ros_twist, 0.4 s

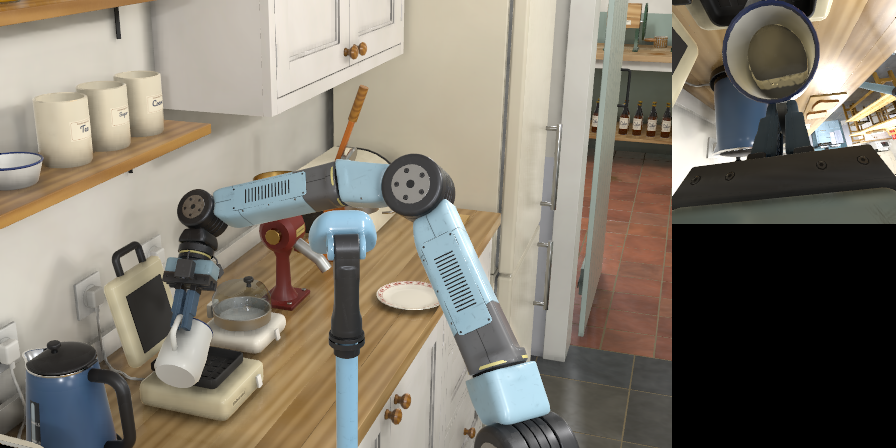R 197 669 1117, -63 -9 -77, 14 -99 0, 11. Camera -1125 -168 1855, 88 34 -33, 36 -93 -1

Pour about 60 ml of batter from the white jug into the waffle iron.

twist: {linear: {x: 0.033, y: 0.003, z: -0.013}, angular: {x: -0.04, y: 0.37, z: 0.01}}
gripper: {position: 0.000}
